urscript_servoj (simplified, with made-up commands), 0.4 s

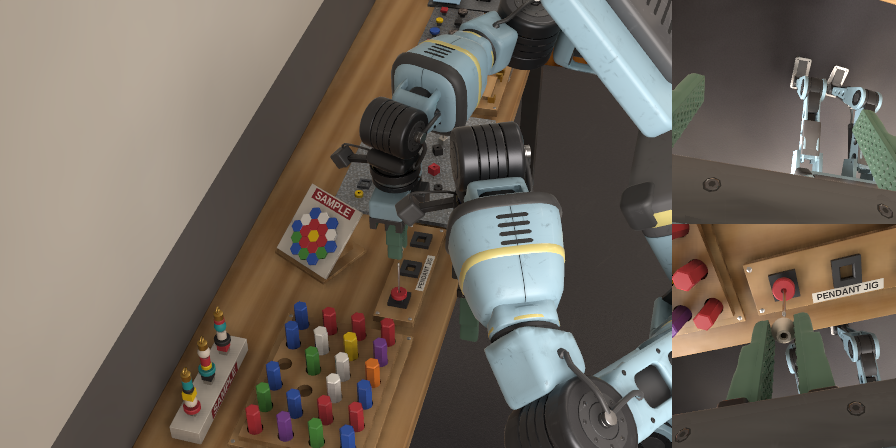R joints 133 -3 -96 70 -76 88 -108, 518 79 947, -1 1 -100, 0 -100 -1, 16. L joints 149 65 -81 124 -58 111 -114, 355 293 1093, 0 0 -100, 0 -100 0, 110. Torso joints 359. Base. Camera 187 1230 2040, 26 -71 -66, -95 -30 -5
right: servoj([2.3150, -0.0529, -1.6726, 1.2152, -1.3208, 1.5389, -1.8926])
right: rq_move(217)
left: servoj([2.6032, 1.1292, -1.4085, 2.1604, -1.0198, 1.9379, -1.9858])
left: rq_move(0)
set_torso([0.359])
set_base([0.000, 0.000, 0.0000])

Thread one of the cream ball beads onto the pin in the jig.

right: servoj([2.2948, -0.0507, -1.6846, 1.2239, -1.3359, 1.5193, -1.8881])
right: rq_move(226)
set_base([0.000, 0.000, -0.0001])
